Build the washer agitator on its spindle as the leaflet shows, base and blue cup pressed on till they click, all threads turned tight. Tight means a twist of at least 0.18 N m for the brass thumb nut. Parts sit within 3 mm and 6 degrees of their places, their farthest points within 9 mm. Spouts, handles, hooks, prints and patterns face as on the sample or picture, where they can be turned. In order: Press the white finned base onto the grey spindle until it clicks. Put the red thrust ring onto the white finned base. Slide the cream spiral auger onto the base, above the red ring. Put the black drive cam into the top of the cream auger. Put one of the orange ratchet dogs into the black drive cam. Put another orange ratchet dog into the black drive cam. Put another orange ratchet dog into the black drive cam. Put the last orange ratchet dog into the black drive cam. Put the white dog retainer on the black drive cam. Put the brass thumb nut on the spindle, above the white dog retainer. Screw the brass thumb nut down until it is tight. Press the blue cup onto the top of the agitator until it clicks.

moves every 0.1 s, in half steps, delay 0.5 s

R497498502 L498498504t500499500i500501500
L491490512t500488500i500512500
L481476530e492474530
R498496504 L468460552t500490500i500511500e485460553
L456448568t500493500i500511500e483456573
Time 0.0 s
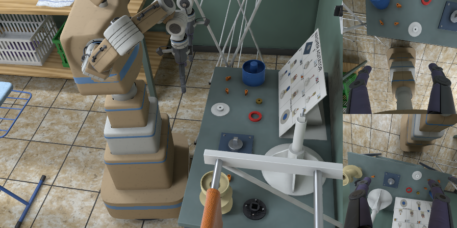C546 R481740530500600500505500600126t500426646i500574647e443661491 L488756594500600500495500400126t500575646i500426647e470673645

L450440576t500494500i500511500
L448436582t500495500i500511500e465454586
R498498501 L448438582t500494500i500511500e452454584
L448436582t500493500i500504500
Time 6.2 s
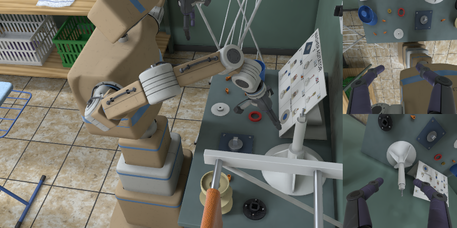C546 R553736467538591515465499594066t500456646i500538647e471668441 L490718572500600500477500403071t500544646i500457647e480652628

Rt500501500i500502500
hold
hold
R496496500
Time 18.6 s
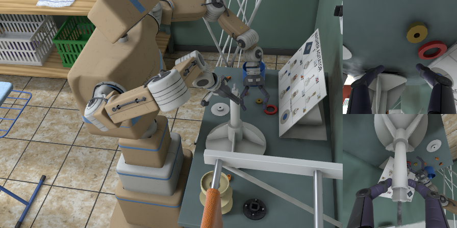C546 R526754511549581532447499585028t500477644i500522645e475674441 L553820558496579439600500495071t500544646i500457647e515731627

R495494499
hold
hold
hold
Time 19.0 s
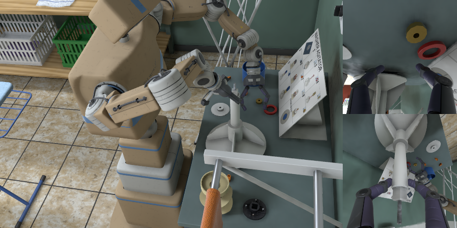C546 R526754511548582531447499585028t500477644i500522646e475674442 L553819558496579439600500495071t500544646i500457647e515731627

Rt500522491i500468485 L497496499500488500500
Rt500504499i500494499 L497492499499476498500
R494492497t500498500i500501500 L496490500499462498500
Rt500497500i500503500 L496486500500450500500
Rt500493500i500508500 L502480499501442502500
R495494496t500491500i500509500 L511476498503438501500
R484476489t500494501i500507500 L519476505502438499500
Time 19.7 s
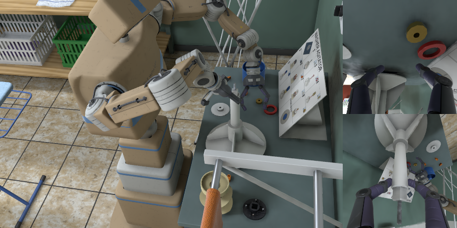C546 R526754511548582531447499585029t500477644i500522646e475674442 L553819558498579438600500498071t500544646i500457647e515731628

R470452481t500498501 L526480517502440499500
R451422468i500501500 L532492527500440500500
R437406460499500503500t500494500i500507500 L535508528499446498500e503512489
R430414444493504511500t500482500i500518500 L534522515498456497500
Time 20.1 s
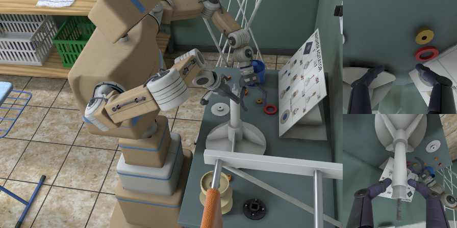C546 R525753510549582531447499585038t500472645i500526646e474673441 L553817558518579441595500530071t500544646i500457647e510732637

R428444429486508524500t500471500i500529500e430460472 L527528498499468498500
R430488413480510537500t500478500i500526500 L513520495500482500500
R430526402474508546500t500485499
R428540398471502550500 L499498498
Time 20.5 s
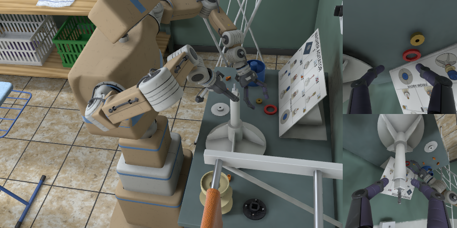C546 R520744507549582531447499585050t500467646i500533646e468668437 L559814562541580455574500568071t500544646i500457647e508733639

R428536401471496550500t500497500i500502500
R438528418478492541500e497500499
R453522440482490529500
R472512465490492518500
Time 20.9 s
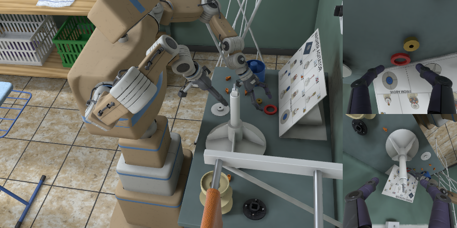C546 R506733493538590522451499587102t500440646i500559647e454660429 L566819563551579466555500584071t500544646i500457647e510737634

hold
hold
hold
hold
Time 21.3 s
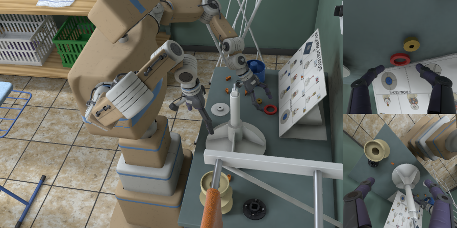C546 R492741473507600505450499586115t500434646i500565647e452661426 L566819563551579466555500584071t500544646i500457647e510737634

hold
R498500501 L498498501
hold
hold
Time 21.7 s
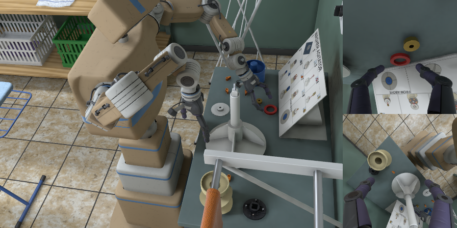C546 R488743468500600501447499585115t500434646i500565647e452661427 L566819563551579466555500584071t500544646i500457647e510737634

hold
L505508497
L512518493
L516522491
L513518490
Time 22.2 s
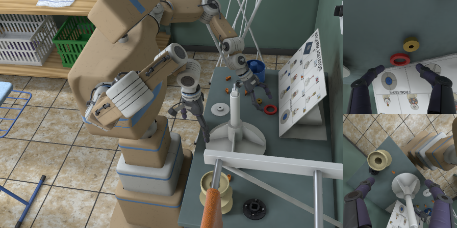C546 R489743468500600500447499585115t500434646i500565647e452661427 L566819563551579466555500584071t500544646i500457647e510737634

L509514492
L506510494t500495500i500505500
L505506497
L502504496t500495500i500505500
R497498499 Lt500495500i500505500
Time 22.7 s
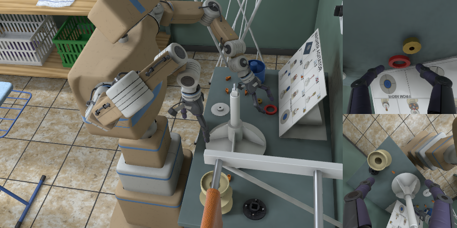C546 R489743468500600500447499585115t500434646i500565647e452661427 L568823562551579466555500584071t500544646i500457647e510739631

Lt500495500i500505500
Lt500495500i500505500
Lt500495500i500505500
Lt500495500i500505500
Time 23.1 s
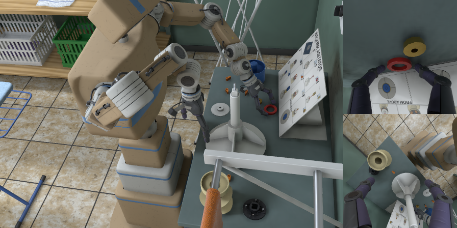C546 R489743468500600500447499585115t500434646i500565647e452661427 L570826561551579466555500584064t500541646i500460647e511741629

Lt500495500i500505500
R498500497 L497494499t500497499i500504499
R501514478503494494500 L497476499t500491498i500513497
R507532456507486489500 L496448498500502500500t500485496i500522494
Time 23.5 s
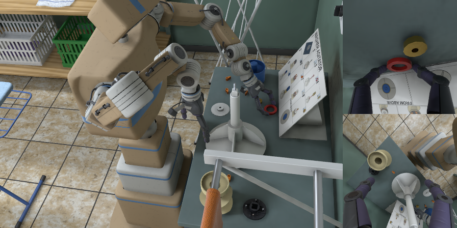C546 R489743468500600500447499585115t500434646i500565647e452661427 L570826561552579466555500584055t500537646i500464647e511742628

R512560437514474480500 L485414486500508500500t500483496i500525493
R515582424522464471500 L474388476500512500500t500482496i500525493e513440518
R514596417531460466500 L464374463500514500500i500525493
R510596415535462465500 L458374457500514500500
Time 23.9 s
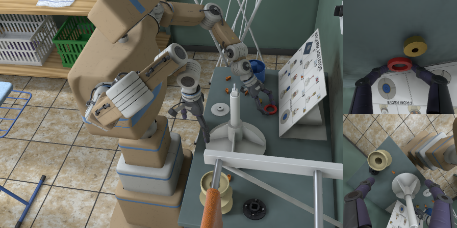C546 R489743468500600501447499584115t500434646i500565647e452661427 L570825561551579466555500584050t500534646i500467647e511741628

R507590405534474466500e390652416 L456374456500514500500
R503578403529486471500e395630448 L454376457501516502500
R505568434524494477500 L453378456501518502500
R510558473519498482500 L450376455500520500500
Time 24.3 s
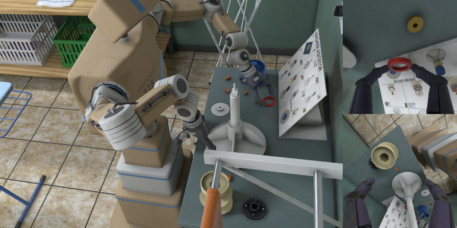C546 R493757455514598515431499572115t500434646i500565647e446673411 L567807558550578463560500580048t500532646i500468646e512733632

R510534497510500489500e491520496 L449376456500522500500e512420470
R504512502504502495500e500510500 L448378454501526502500
L446382455501528502500
L443382450501528502500
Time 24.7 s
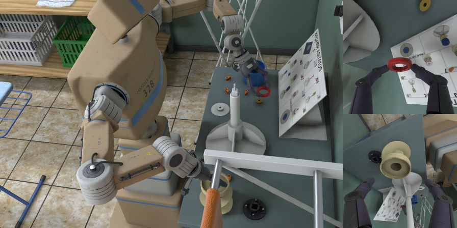C546 R495775437528587541419499559115t500434646i500565647e425701393 L558782548546578458568500574047t500532646i500468646e515721632

L439386443500528500500
L439396436500528500500e489420453
L435408425498528501500e485422439
L436428419498524501500
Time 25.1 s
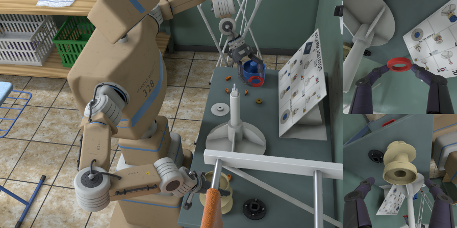C546 R497782436533582547419499558114t500434646i500565647e421708391 L548758538538578451579500562047t500532646i500468646e518705626

L448466431498524501500
L463496450500522500500
L481508476500514500500
hold
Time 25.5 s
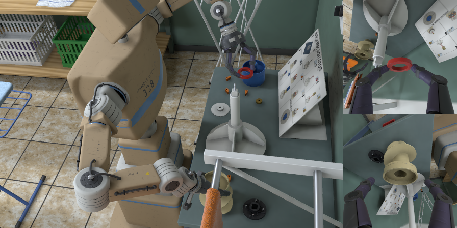C546 R497782436534582547419500559114t500434646i500565647e420709391 L536735525528578445589499545047t500532646i500468646e517690618

hold
hold
hold
L498498501
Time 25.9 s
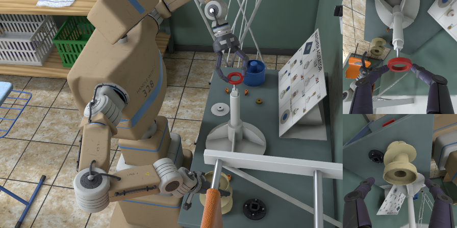C546 R497782436534582547419500559114t500434646i500565647e421708391 L526730512519579441595500530047t500532646i500468646e516682606

R499496503
R499496505
hold
hold
hold
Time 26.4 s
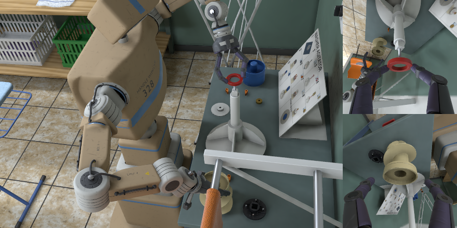C546 R497782436534582547419500559114t500434646i500565647e420709391 L526730511518579441596500529047t500532646i500468646e516683606

L498512504
L499530505501502502500
R499496503 L499542505
L498548504
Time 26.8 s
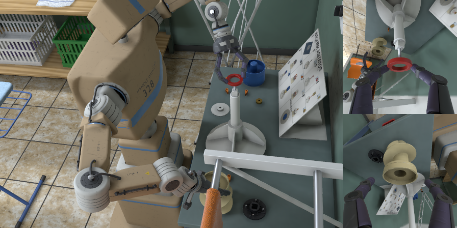C546 R497781436534582547419500559114t500434646i500565647e421708391 L526730511518579441596500529047t500532646i500468646e516683605

L498544504
L498542504
L498534504
L498526501
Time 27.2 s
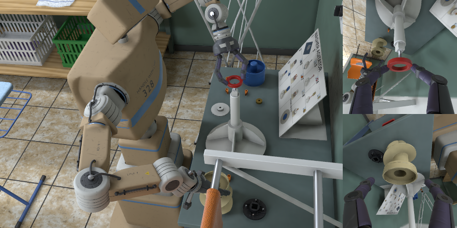C546 R497781436534582547419500559114t500434646i500565647e421708391 L526733511518579441596500529047t500532646i500468646e517685606

L499520503
L498520504
L498528504
L498536504
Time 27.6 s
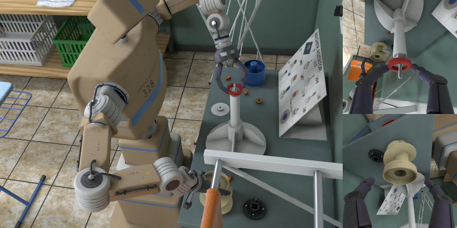C546 R497781436534582547419500559114t500434646i500565647e421708391 L526743512517579441596500529047t500532646i500468646e519691606

L499550503e506528499
L498562501
L498574504
L498578504
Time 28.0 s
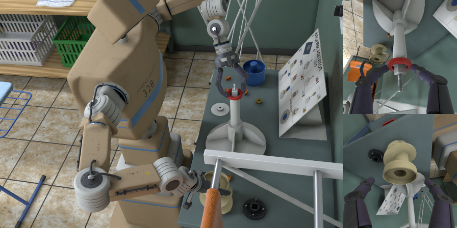C546 R497781436534582547419500559114t500434646i500565647e421708391 L526749511517579441596500529047t500532646i500468646e520695606

L499574503
L498568501
L497560502
L498554504
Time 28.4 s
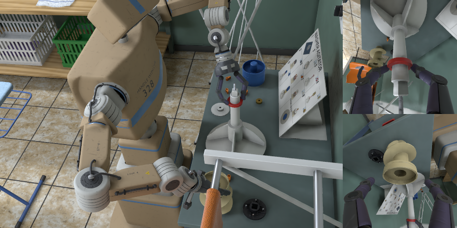C546 R497781436534582547419500559114t500434646i500565647e421708391 L526759511517579441596500529047t500532646i500468646e521701606

L498542504
L498530504
L499518503
L498512501
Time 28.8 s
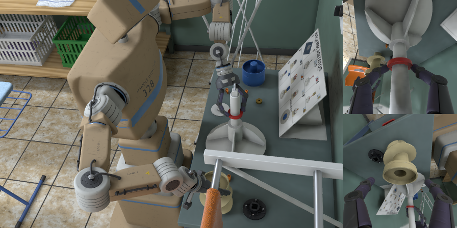C546 R497781436534582547419500559114t500434646i500565647e421708391 L526775511517579441596501529047t500532646i500468646e522712606

hold
L499500503
L499498503
hold
